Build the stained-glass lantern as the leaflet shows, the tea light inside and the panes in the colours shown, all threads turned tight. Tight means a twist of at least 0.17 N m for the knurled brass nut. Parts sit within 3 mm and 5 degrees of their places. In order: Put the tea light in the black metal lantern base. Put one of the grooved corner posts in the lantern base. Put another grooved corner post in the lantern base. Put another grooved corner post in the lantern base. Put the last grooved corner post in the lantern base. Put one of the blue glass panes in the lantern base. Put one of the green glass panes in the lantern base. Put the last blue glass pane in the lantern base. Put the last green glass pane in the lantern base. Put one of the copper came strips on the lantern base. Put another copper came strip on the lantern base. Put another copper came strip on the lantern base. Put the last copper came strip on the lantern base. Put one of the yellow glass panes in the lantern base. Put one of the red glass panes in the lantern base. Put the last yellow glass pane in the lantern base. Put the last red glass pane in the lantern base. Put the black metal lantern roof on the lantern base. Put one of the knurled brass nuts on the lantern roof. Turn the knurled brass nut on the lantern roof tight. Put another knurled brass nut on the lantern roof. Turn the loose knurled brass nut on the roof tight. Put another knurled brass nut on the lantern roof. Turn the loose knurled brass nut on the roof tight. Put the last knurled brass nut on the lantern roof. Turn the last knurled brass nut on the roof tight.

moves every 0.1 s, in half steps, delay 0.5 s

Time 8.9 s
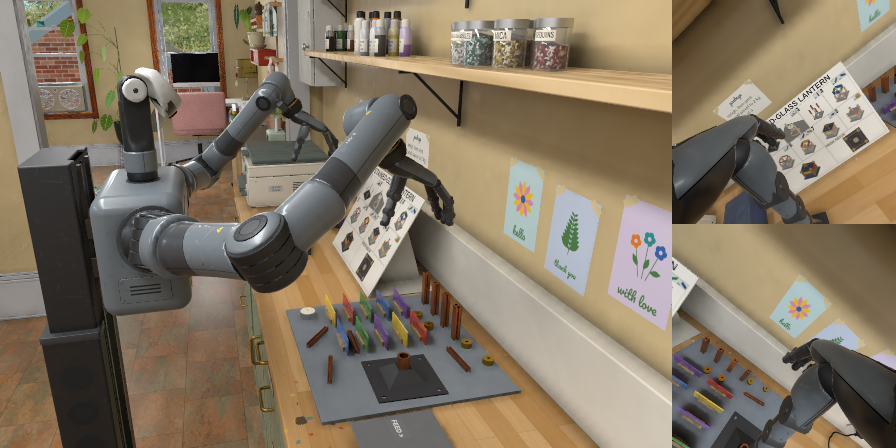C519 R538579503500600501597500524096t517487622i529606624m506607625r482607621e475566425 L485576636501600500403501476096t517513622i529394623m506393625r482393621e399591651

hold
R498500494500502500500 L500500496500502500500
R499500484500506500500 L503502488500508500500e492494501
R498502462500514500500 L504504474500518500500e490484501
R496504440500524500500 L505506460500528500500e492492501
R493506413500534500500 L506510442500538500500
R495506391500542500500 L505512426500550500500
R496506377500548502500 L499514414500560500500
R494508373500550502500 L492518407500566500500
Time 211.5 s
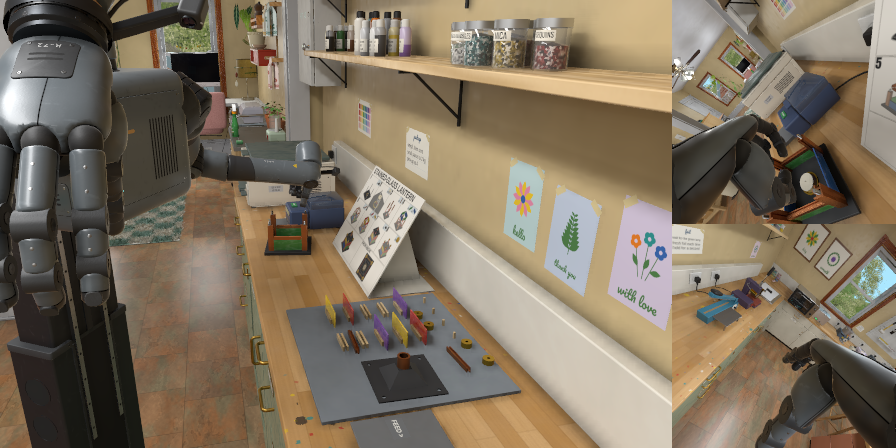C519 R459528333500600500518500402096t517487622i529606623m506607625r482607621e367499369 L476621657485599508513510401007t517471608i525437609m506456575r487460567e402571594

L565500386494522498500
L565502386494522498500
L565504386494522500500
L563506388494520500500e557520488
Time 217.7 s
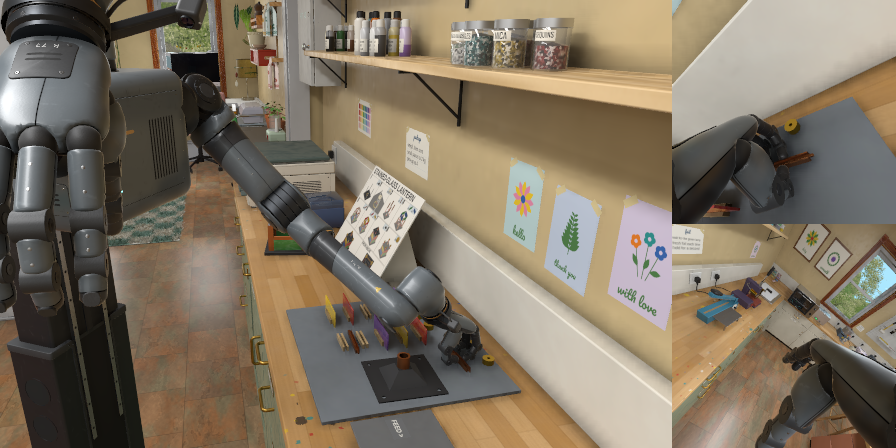C519 R459528333500600500518500402096t517487622i529606623m506607625r482607621e367499369 L565659497500600500417500445000t517465607i525444608m506456572r487460564e472583532

L497450508500500502500t501496498m500500497r500499497
L491432515498500506500
L476428537493502514500e492502564
L462428560489502523500m500500497r500499498e485502579
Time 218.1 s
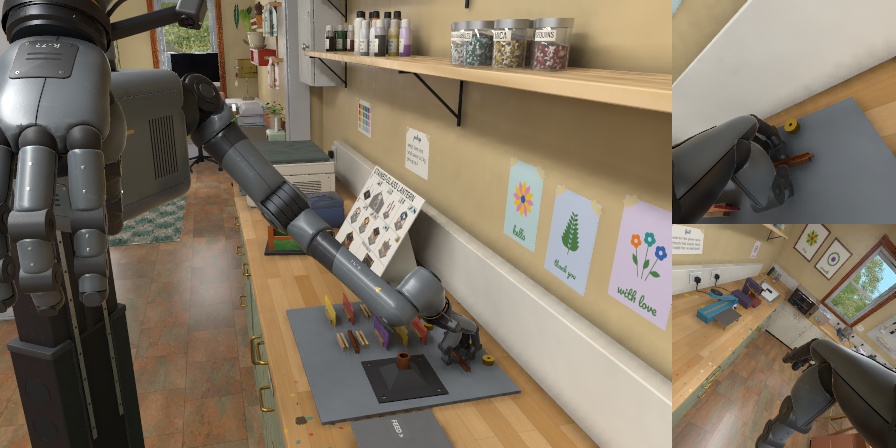C519 R459528333500600500518500402096t517487622i529606623m506607625r482607621e367499369 L564659497500600500417500445000t517465607i525445609m506456569r487460561e472584533

L451428579486502529500
L444430589482504533500
L442432597480506531500
L440436598478506527500
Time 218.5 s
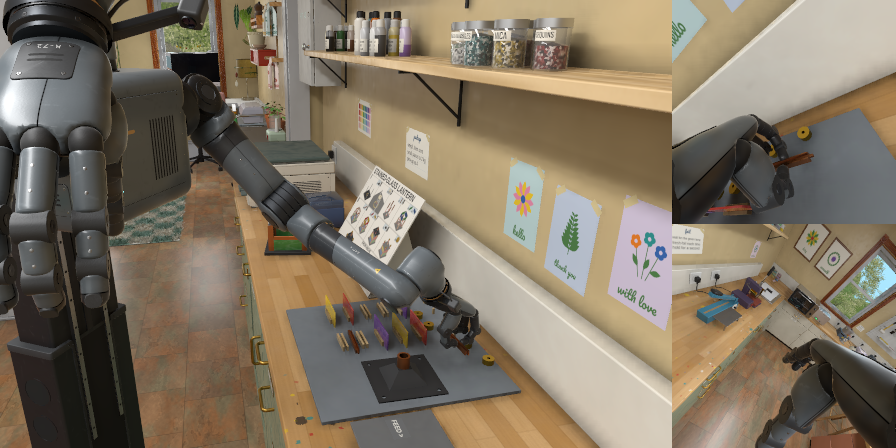C519 R459528333500600500518500402096t517487622i529606623m506607625r482607621e367499369 L561644503494600497417493445000t517465607i525445609m506456566r487459558e470584542

L438442600477504523500
L437448604477504521500
L437452608477504517500
L435458608477504511500
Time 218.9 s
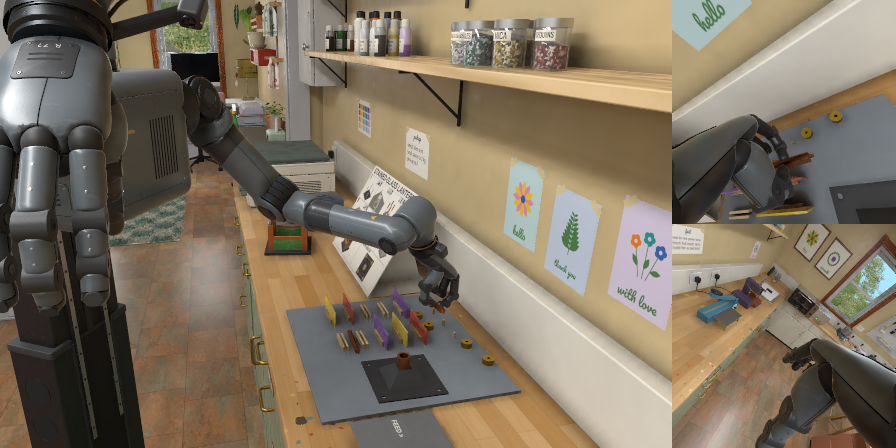C519 R459528333500600500518500402096t517487622i529606623m506607625r482607621e367499369 L550631519475596485419471449000t517465607i525445609m506456564r487458556e463585560

L433462612478504507500
L435468612478504503500
L433474614480502497500
L433480612484502495500
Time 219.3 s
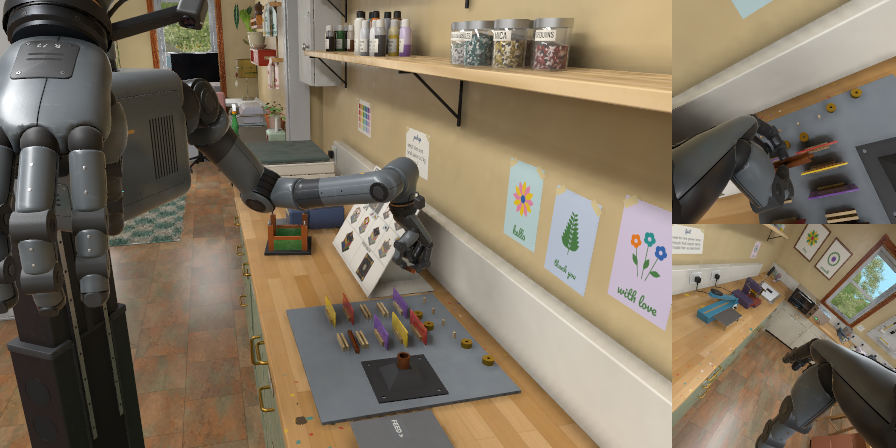C519 R459528333500600500518500402096t517487622i529606623m506607625r482607621e367499369 L537620541462588471423453458000t517465607i525445609m506456564r487458556e451584575

L431484612489502491500
L431488612491500489500
L431494612495500488500
L431498612497500484500
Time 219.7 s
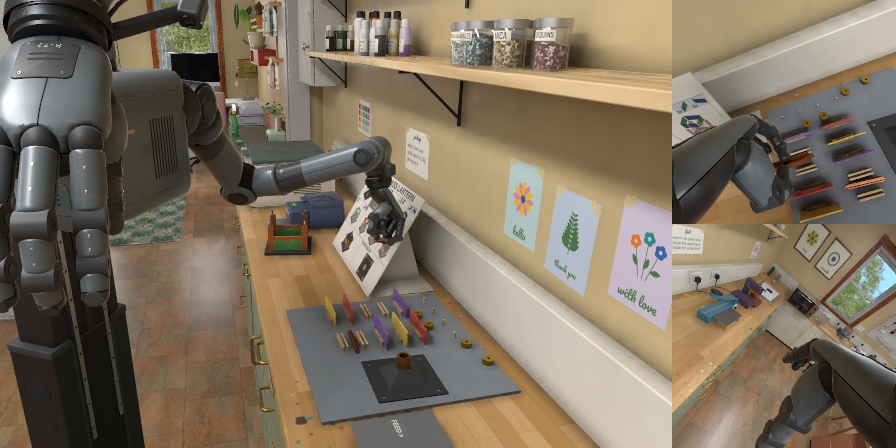C519 R459528333500600500518500402096t517487622i529606623m506607625r482607621e367499369 L523613564461582458422446468000t517465607i525445609m506456564r487458556e435583585

L429504610501500482500
L427508610503500482500
L425510607507500482500
L425512605509500483500
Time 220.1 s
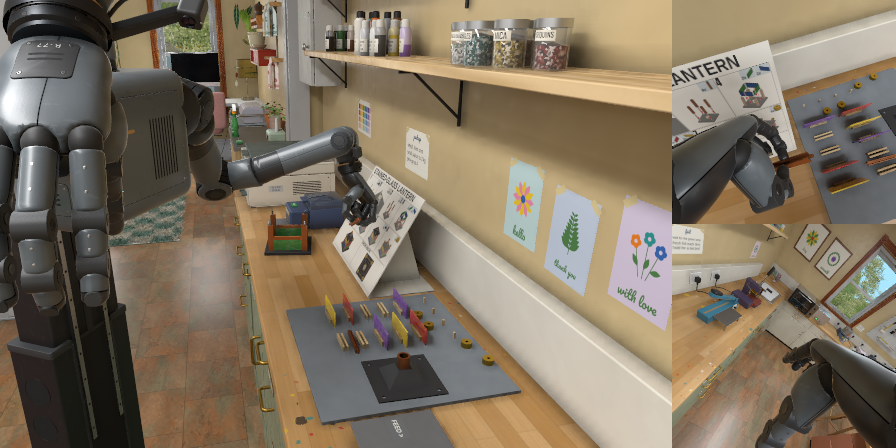C519 R459528333500600500518500402096t517487622i529606623m506607625r482607621e367499369 L508610588467582453418451472000t517465607i525445609m506456564r487458556e418581588

L425518603513500483500
L423520603517498483500
L421522601519500483500
L422526599523500483500
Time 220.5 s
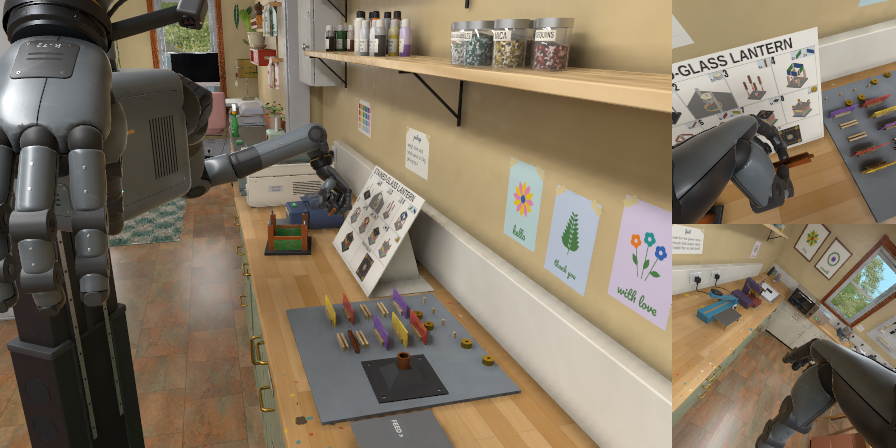C519 R459528333500600500518500402096t517487622i529606623m506607625r482607621e367499369 L493612612479586454412463471000t517465607i525445609m506456564r487458556e404579587

L422530595525500484500
L420534593527500486500
L420536591531502486500
L420540585531502488500
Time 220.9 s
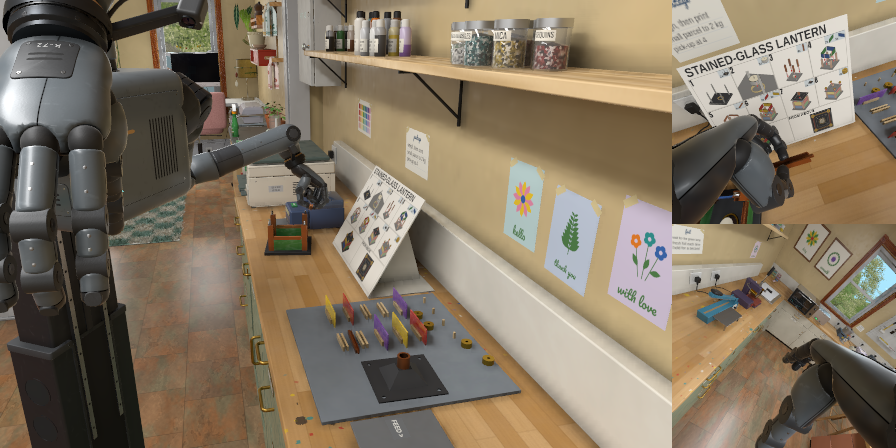C519 R459528333500600500518500402096t517487622i529606623m506607625r482607621e367499369 L477617635490593464408478467000t517465607i525445609m506456564r487458556e394577585

L431540572529500492500
L444534557524500494500
L464524538516500495500
L479516521510500499500
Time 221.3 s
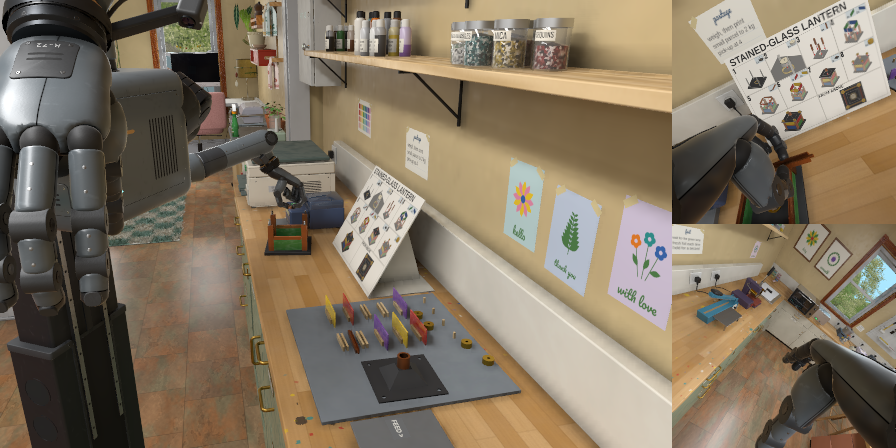C519 R459528333500600500518500402096t517487622i529606623m506607625r482607621e367499369 L460624656501599483406495465000t517465607i525445609m506456564r487458556e389577583

L493506510506500500500
hold
hold
hold
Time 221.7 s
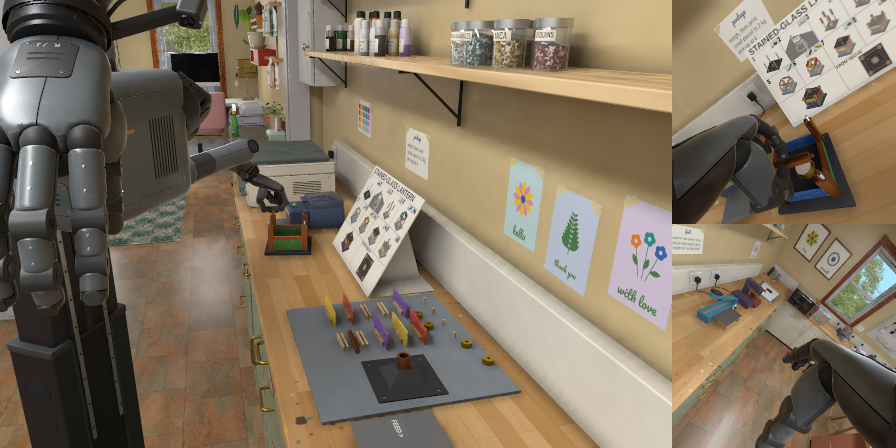C519 R459528333500600500518500402096t517487622i529606623m506607625r482607621e367499369 L448632669507600501406507466000t517465607i525445609m506456564r487458556e388577582

hold
hold
hold
hold
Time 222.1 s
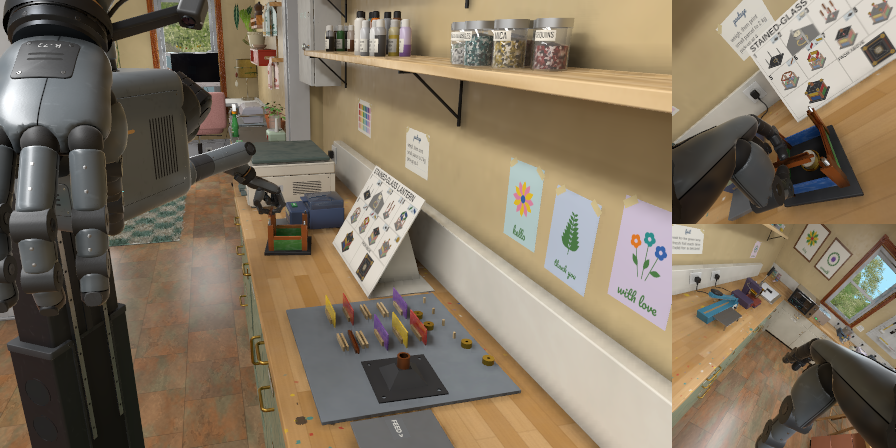C519 R459528333500600500518500402096t517487622i529606623m506607625r482607621e367499369 L447632670507600502406507466000t517465607i525445609m506456564r487458556e389577582

hold
L500498502
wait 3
L500504498506500498500
L500508498512500499500
L498512500520500499500
L498514500524500498500
L498516500516500499500
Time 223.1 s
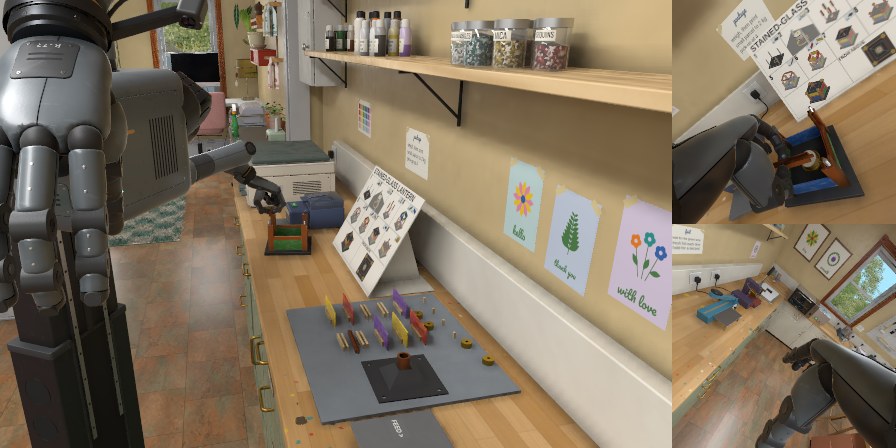C519 R459528333500600500518500402096t517487622i529606623m506607625r482607621e367499369 L447632670507600502406507466000t517465607i525445609m506456564r487458556e389577582

L498516500508500501500
L500516500
L500518500
L500518500
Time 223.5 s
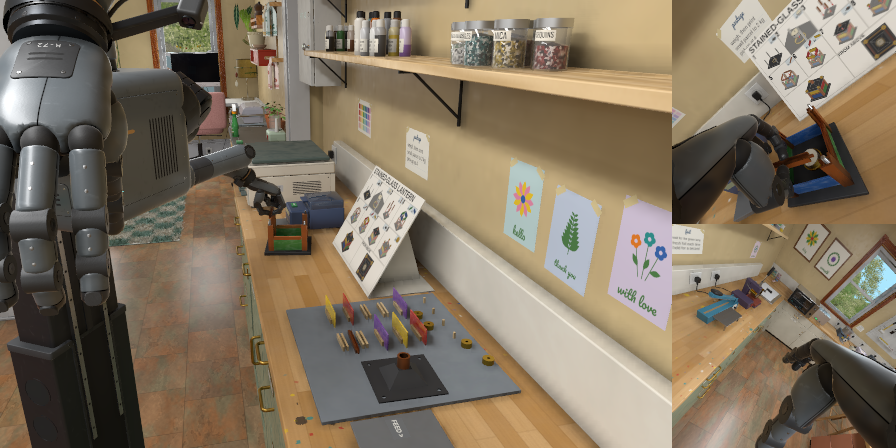C519 R459528333500600500518500402096t517487622i529606623m506607625r482607621e367499369 L447634671508599515406512467000t517465607i525445609m506456564r487458556e387580577

L500520500
L500520500
L500518500
hold
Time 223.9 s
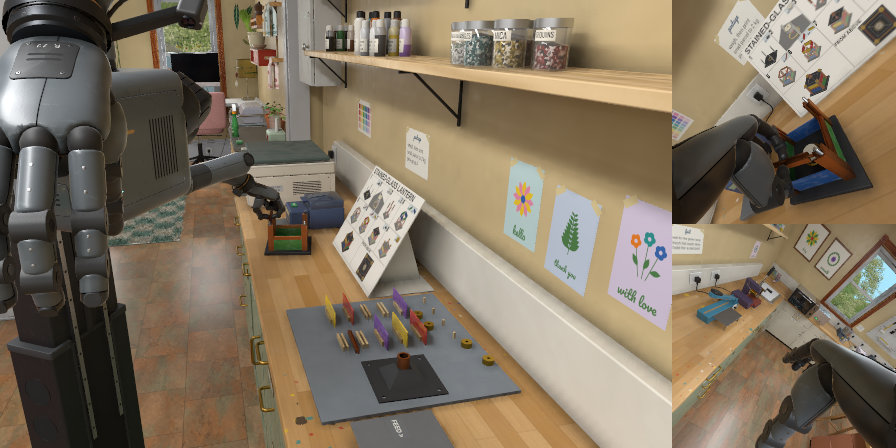C519 R459528333500600500518500402096t517487622i529606623m506607625r482607621e367499369 L447637671508598519406513468000t517465607i525445609m506456564r487458556e387581576

hold
hold
L500508500
L500518500
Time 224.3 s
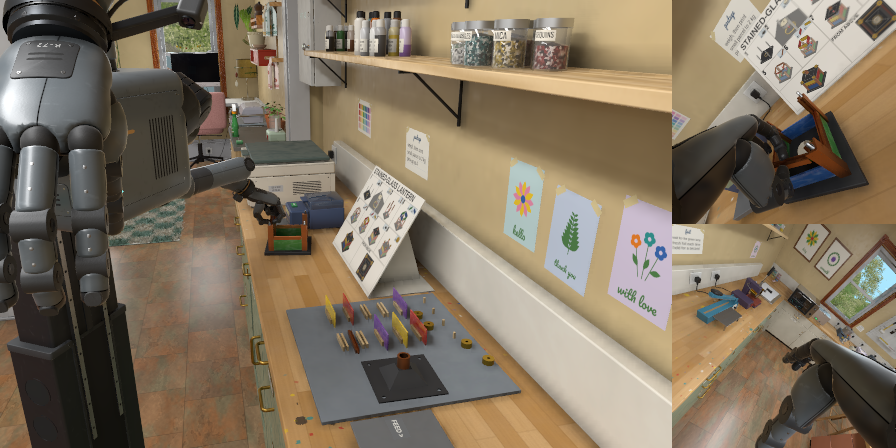C519 R459528333500600500518500402096t517487622i529606623m506607625r482607621e367499369 L447642671508598519406513468000t517465607i525445609m506456564r487458556e389582576

L500522502t500496499i500505497m500499500r500499500
L500522502
L500520498
L500516498
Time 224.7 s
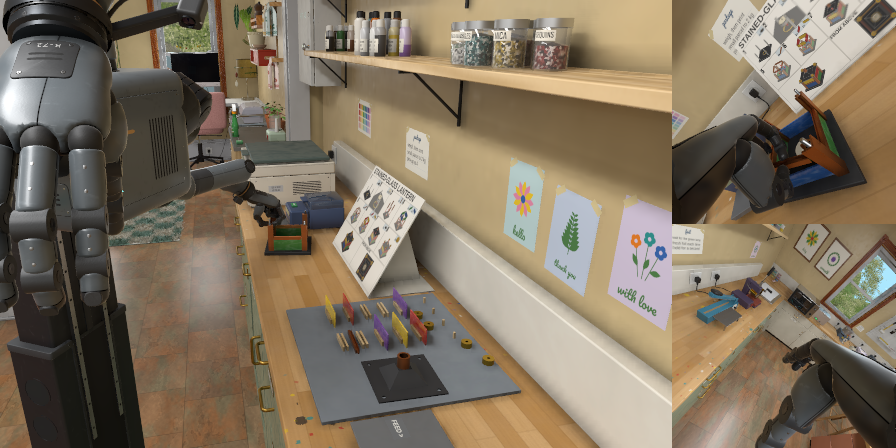C519 R459528333500600500518500402096t517487622i529606623m506607625r482607621e367499369 L447643671508598519406513468000t517465607i525445609m506456564r487458556e389582576

L500516498
L500512500
hold
L500502500
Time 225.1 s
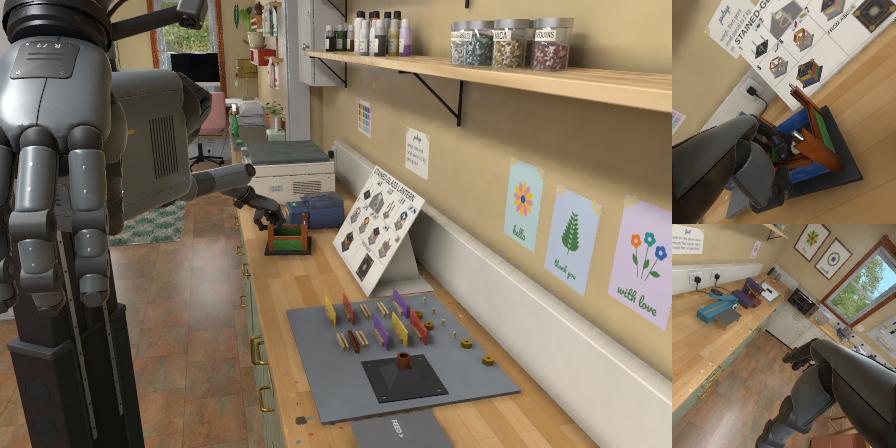C519 R459528333500600500518500402096t517487622i529606623m506607625r482607621e367499369 L447647671508598519406513468000t517465607i525445608m506455564r486457556e391583576

hold
hold
Li500504499
Lt500499500i500501500
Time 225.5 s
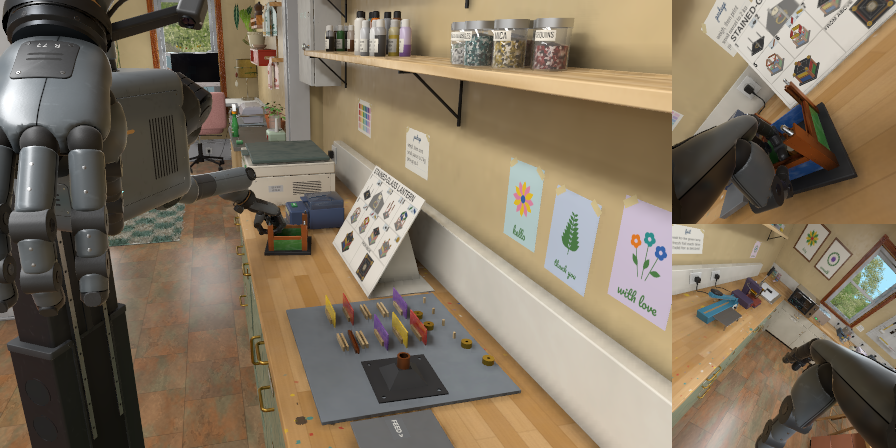C519 R459528333500600500518500402096t517487622i529606623m506607625r482607621e367499369 L447650671508598519406513468000t516465607i525445608m506455564r486457556e392583576

Lt500501500i500499500
Lt500502500
Lt500502500i500498500
Lt500503500i500497500
Lt500504500i500496500
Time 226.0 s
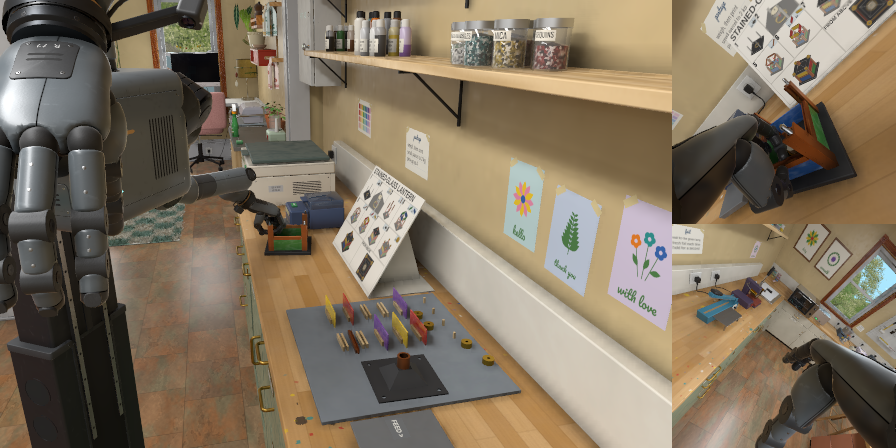C519 R459528333500600500518500402096t517487622i529606623m506607625r482607621e367499369 L447650671508598519406513468000t516465607i525445609m506455564r486457556e392583576

Lt501502500i501496500m500501503r500501503
Li500497500m500501507r500501505
Li500498500m500501507r500501505
Lm500500506r500501506
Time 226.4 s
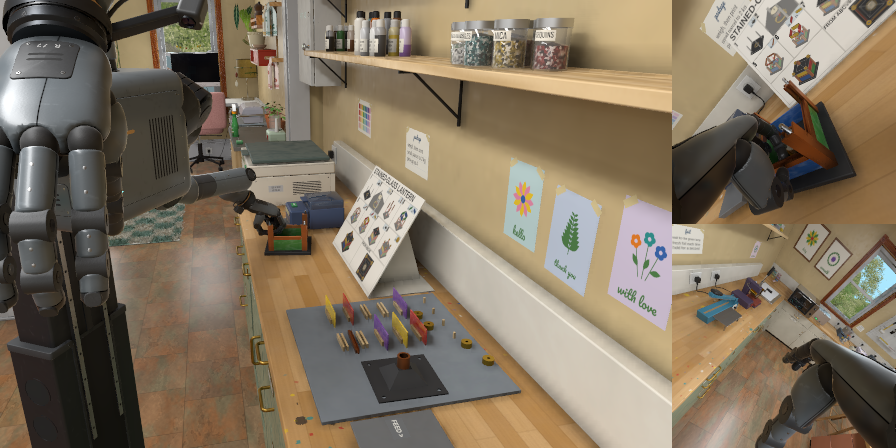C519 R459528333500600500518500402096t517487622i529606623m506607625r482607621e367499369 L447650671508598519406513468002t516468607i525443609m506455564r486457556e392583576

Lm500500505r500501505
Lr500501504
hold
hold
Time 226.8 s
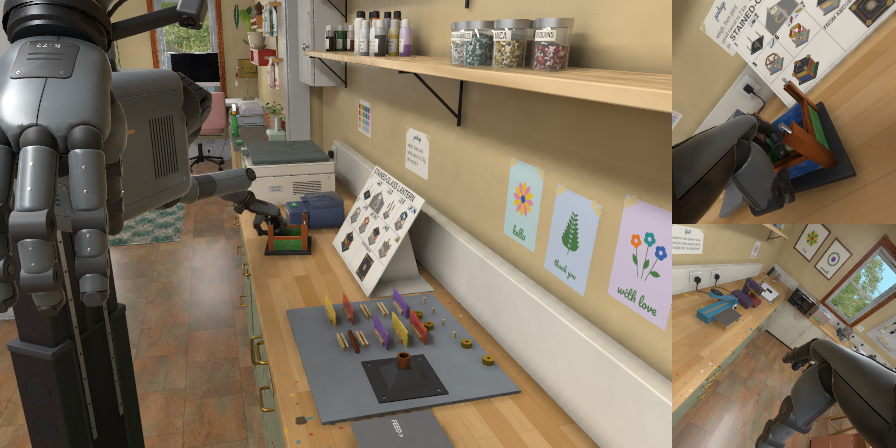C519 R459528333500600500518500402096t517487622i529606623m506607625r482607621e367499369 L447650670508598519406513468005t517470607i525439608m506457570r487458561e392583576

L500488500
L500472500
L500448500
L500426500
L500416498
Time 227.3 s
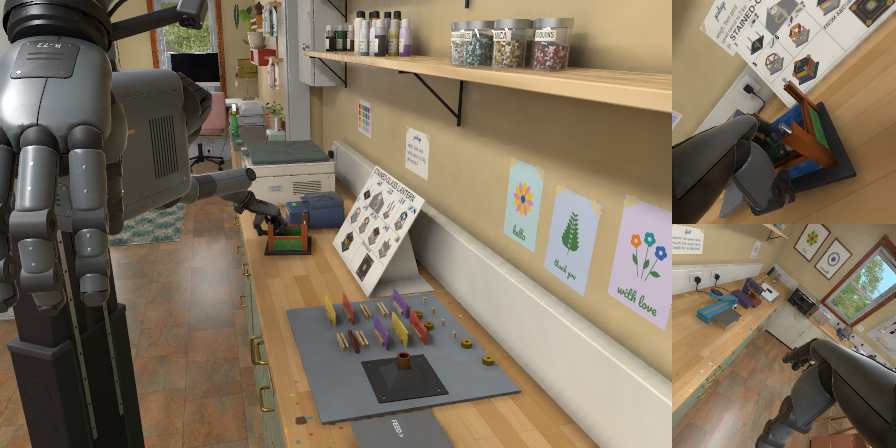C519 R459528333500600500518500402096t517487622i529606623m506607625r482607621e367499369 L447650671508598519406513468006t517470607i525438608m506457574r487460566e392583576

L498418498
L500438500
L502462500
L502484502
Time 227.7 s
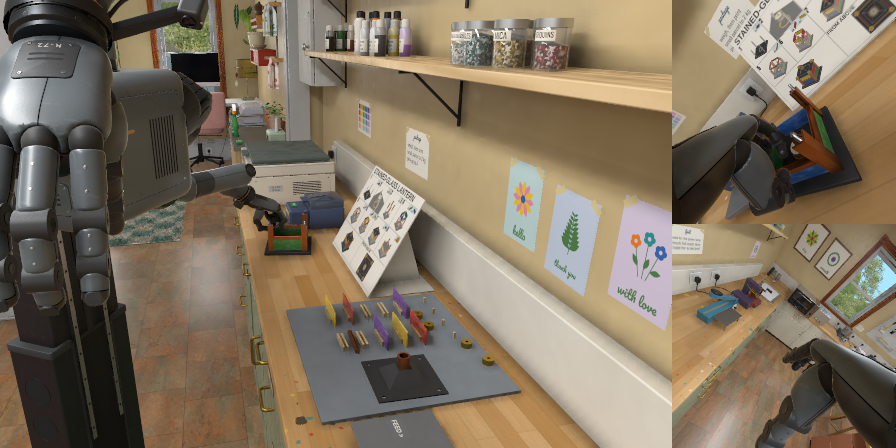C519 R459528333500600500518500402096t517487622i529606623m506607625r482607621e367499369 L447640671508598519406513468006t517470607i525438608m506457575r487460566e388582576

hold
L500500500
hold
Li500499501
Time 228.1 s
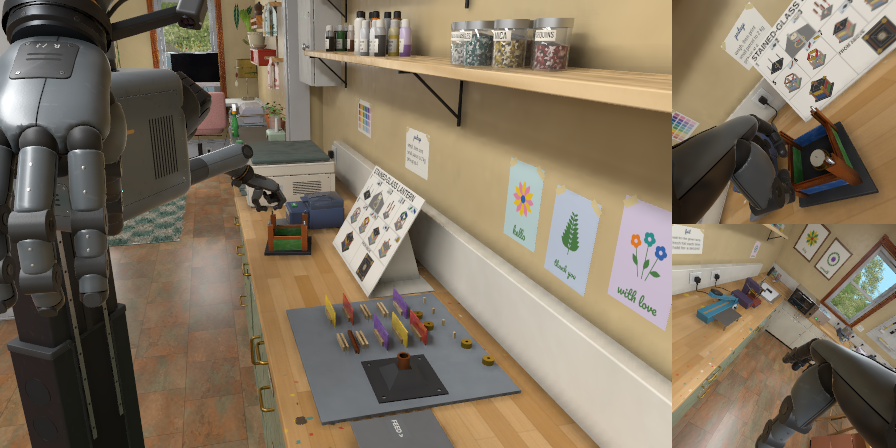C519 R459528333500600500518500402096t517487622i529606623m506607625r482607621e367499369 L447627670508598519406513468006t517470607i525438608m506457575r487460566e384579576

Lt512494503i501490506m500499506r500500502
Lt535478501i503465510m500490530r500501516
Lt546461490i506440501m500448549r499475547
Lt536448475i507433482m500405528r494424545
Lt507446466m500407498r492403516
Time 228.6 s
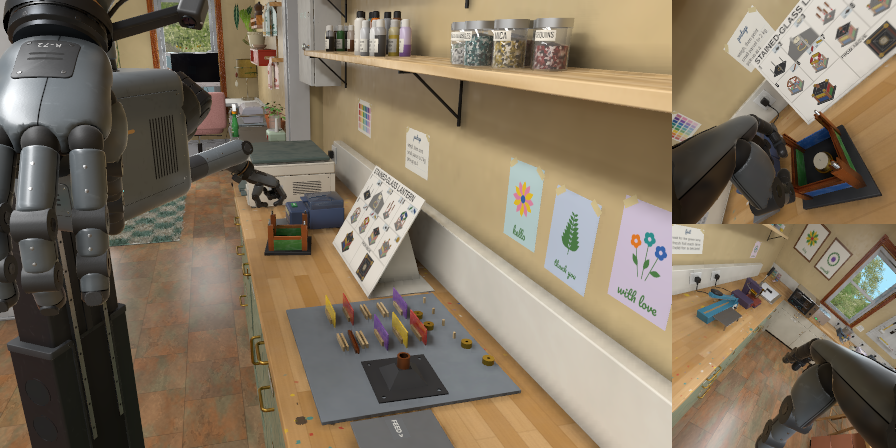C519 R459528333500600500518500402096t517487622i529606623m506607625r482607621e367499369 L447626670508598519406513468006t517470607i525438609m506457575r487460566e383578576

Lt492464475i502481484r493421483
Li500498498m500479484r497472486
Lt493497499i499505505m500501500r499495495
Lt496507509i498514513m500549520r503527515
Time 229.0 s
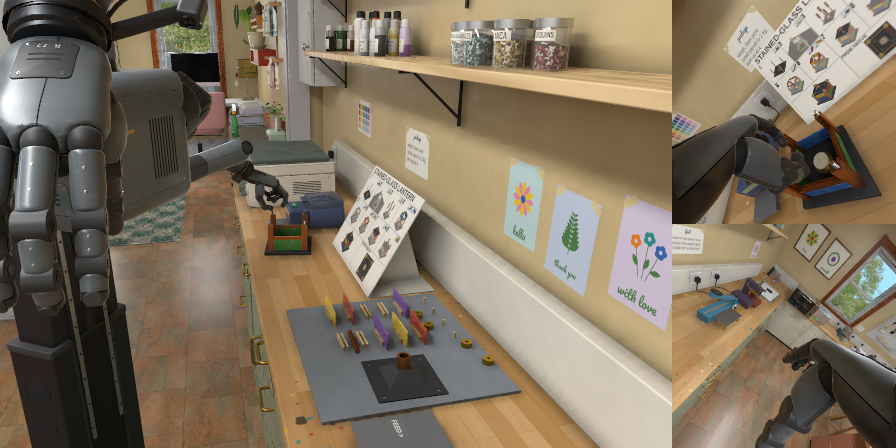C519 R459528333500600500518500402096t517487622i529606623m506607625r482607621e367499369 L447626670508598519406513468018t560443605i530389618m506428620r487451602e383578576

Lt491515515i498517514m500597501r507576509
Lt482520516i498519513m500595460r508596470
Lt481516510i498514508m500557444r505569445
Lt487510505i499511506m500515462r501524449
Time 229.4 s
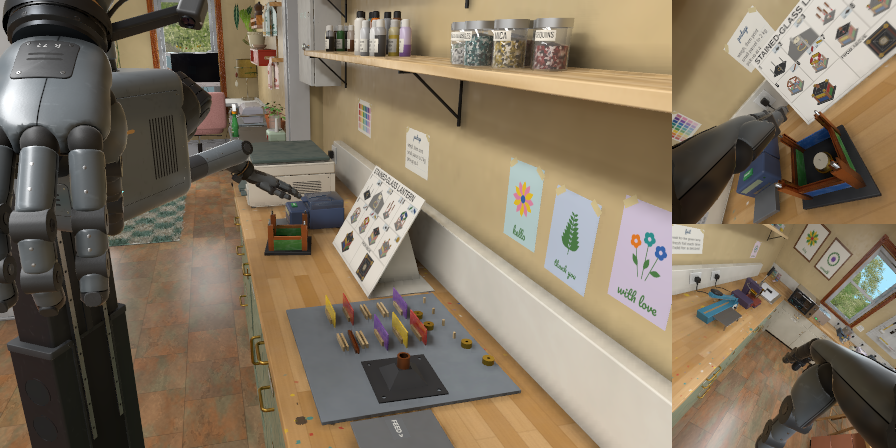C519 R459528333500600500518500402096t517487622i529606623m506607625r482607621e367499369 L447626670508598519406514468027t559399576i533359599m506351605r479362604e383578576

Lt495505503i499508504
Lt497503501m500500493r500499492
Lm500499495
L506500492500504500500
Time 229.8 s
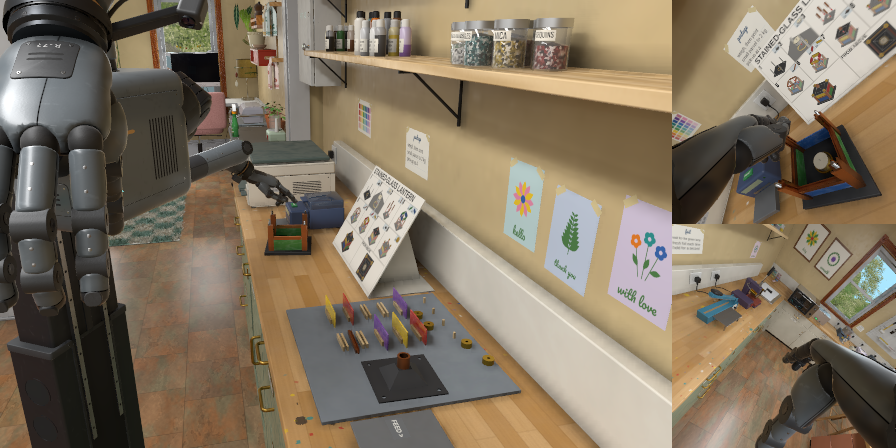C519 R459528333500600500518500402096t517487622i529606623m506607625r482607621e367499369 L447626670508598519406513468000t546415592i531380616m506455592r487454597e383578576

L517502481500506500500
L532504464502512504500
L547508447502520506500
L561510428501526508500
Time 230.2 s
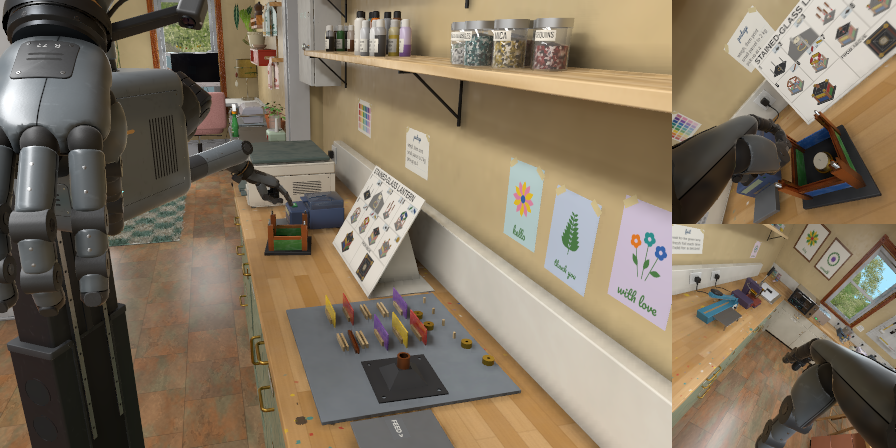C519 R459528333500600500518500402096t517487622i529606623m506607625r482607621e367499369 L447626670508598519406513468000t536423595i530390621m506460567r487462560e383578576

L572512412501532508500
L576512403501536508500
L575514399501536508500e509514487
L573514394501536510500e513514489
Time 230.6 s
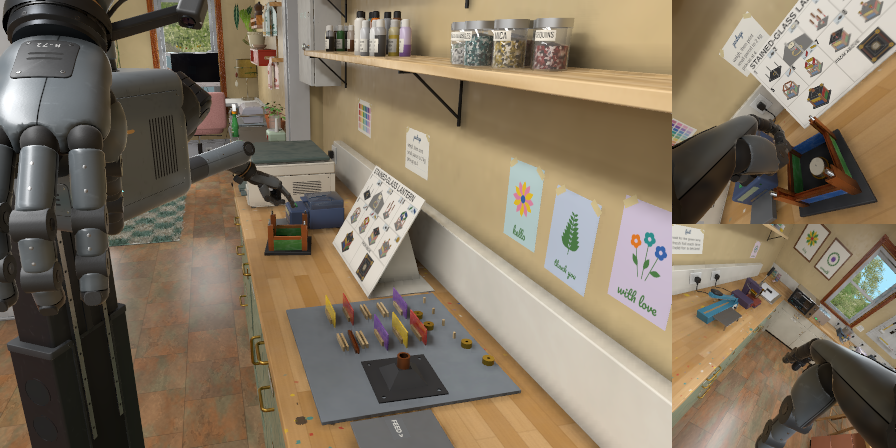C519 R459528333500600500518500402096t517487622i529606623m506607625r482607621e367499369 L453626663507598519403512477000t535423595i530390621m506459565r487462560e383580574

L571512394501536510500e512512495
L567512394501536510500e514510499
L565514390499536510500
L561512390499536508500
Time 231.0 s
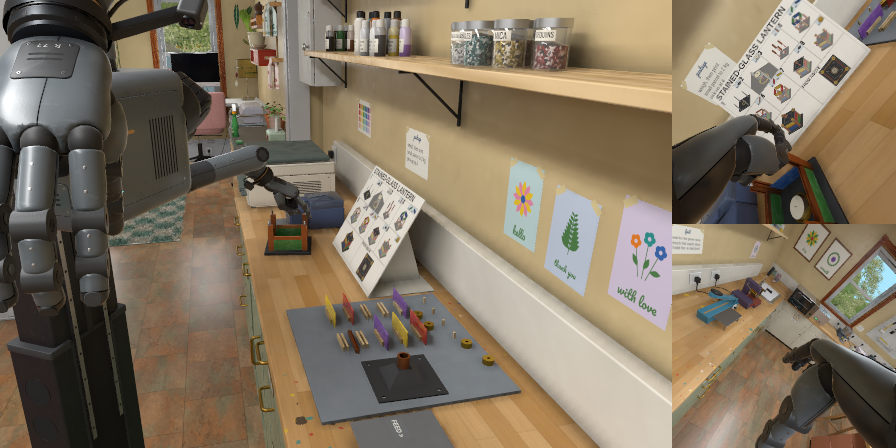C519 R459528333500600500518500402096t517487622i529606623m506607625r482607621e367499369 L467629646506598519400506498000t535423595i530390621m506459565r487462560e384582571

L557512387501538508500
L553512385501538510500
L552514383499536510500
L548514383499536510500
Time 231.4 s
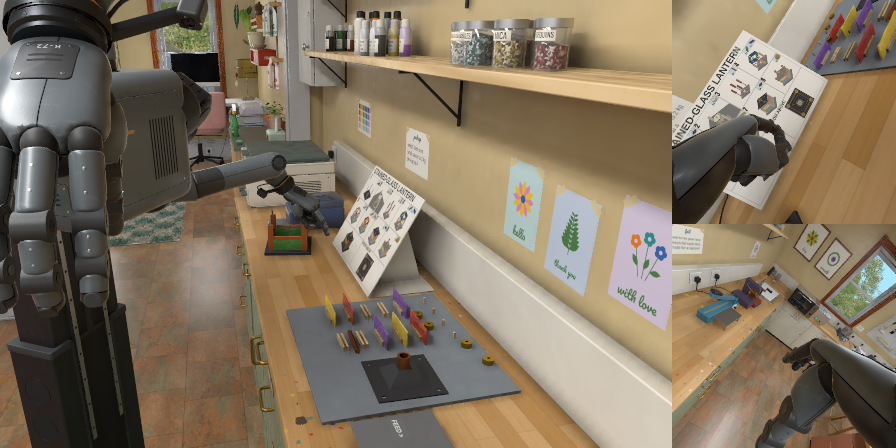C519 R459528333500600500518500402096t517487622i529606623m506607625r482607621e367499369 L482631623504598520403499525000t535423595i530390621m506459565r487462560e387584570

L544514383499536510500e544516503
L542512380499536510500e550518501
L538512378499536510500e554516501
L534512378499536510500e556516502
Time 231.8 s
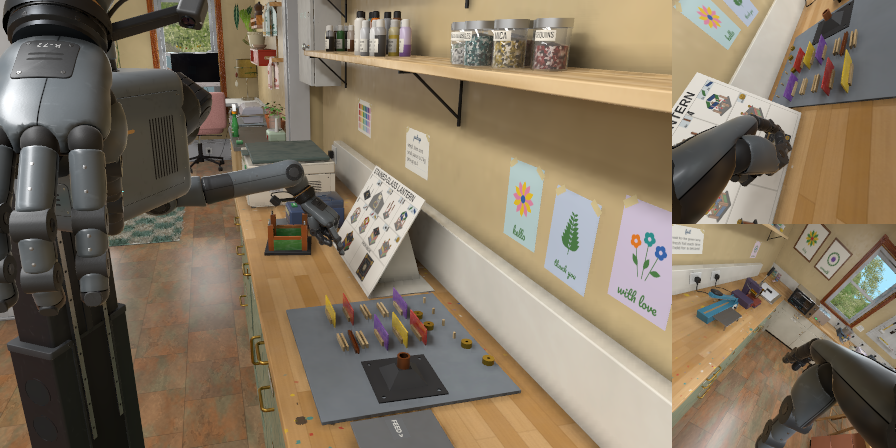C519 R459528333500600500518500402096t517487622i529606623m506607625r482607621e367499369 L494634598502598520414492550000t535423595i530390621m506459565r487462560e393586572

L530512380499536510500e560516496
L526512377499536510500e565516490
L524512377497536510500e569516486
L520512377497536510500e569516480
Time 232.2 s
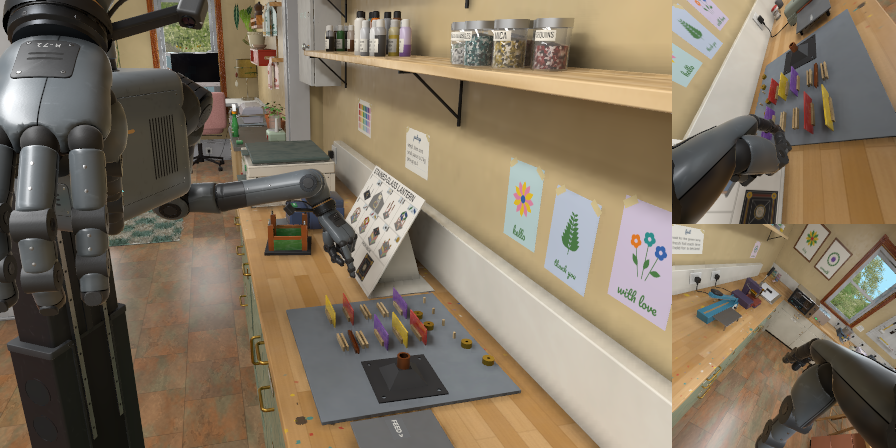C519 R459528333500600500518500402096t517487622i529606623m506607625r482607621e367499369 L504637569500598520434485574000t535423595i530390621m506459565r487462560e403590573

L517510383499534510500e568514474
L512508399499528508500
L509506418498522506500
L504504444498514504500
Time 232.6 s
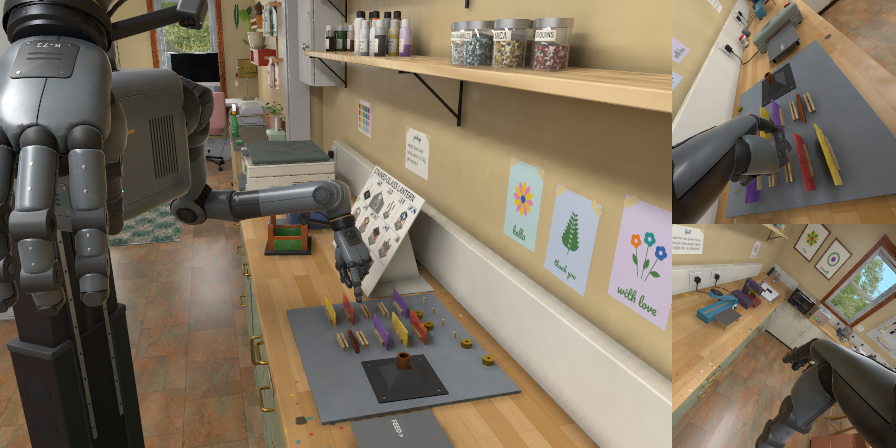C519 R459528333500600500518500402096t517487622i529606623m506607625r482607621e367499369 L509639546498598520454481587000t535423595i530390621m506459565r487462560e417593571

L502502466498510502500
L501502484
hold
hold
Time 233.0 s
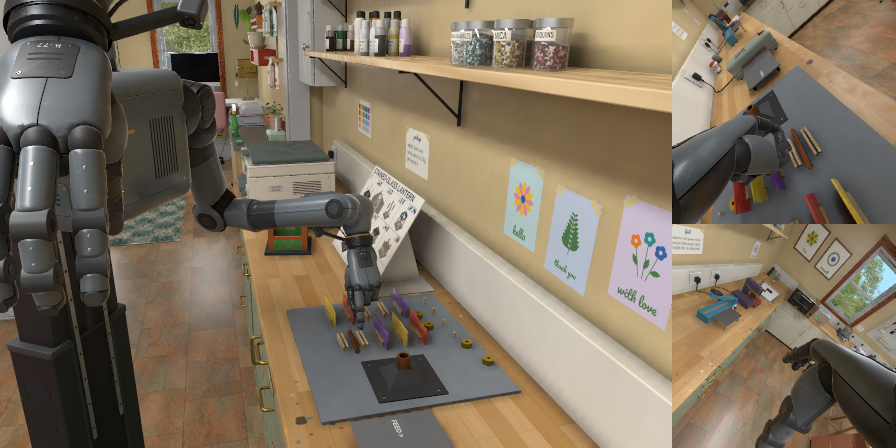C519 R459528333500600500518500402096t517487622i529606623m506607625r482607621e367499369 L512641523496598521477479595000t535423595i530390621m506459565r487462560e430595565

hold
hold
hold
hold
